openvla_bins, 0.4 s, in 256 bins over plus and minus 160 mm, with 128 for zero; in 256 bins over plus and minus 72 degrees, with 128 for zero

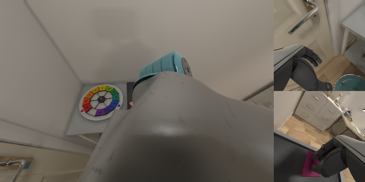R 374 51 738, 0 62 79, 96 21 -17, 4, tips 16 35 124, 24 56 126, 6 51 124. L -297 387 331, 44 41 80, 90 -24 -37, 60, tips 15 -9 124, 21 -84 125, 4 -84 125. Base. Head -73 52. Camera 672, 0 -62 -78

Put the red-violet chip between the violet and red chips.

59 120 100 128 110 105 0 128 128 128 128 128 128 128 128 128 128 128 128 128 128 128 159 128 128 128 128 128 128 128 128 128 128 128 128 128 128
